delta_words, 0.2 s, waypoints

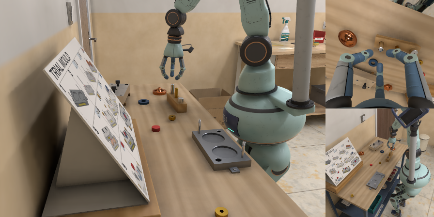R 43 301 1201, -5 100 4, -5 4 -100, 36, tips 0 -26 147, 22 13 147, -22 13 147. Base. Camera 428, 0 36 93, 100 0 0

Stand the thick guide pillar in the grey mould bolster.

R down 10 near 2 tipnear 2 cw 1 tipright 3 close 1t500502500i498499500m502499500 B500500500
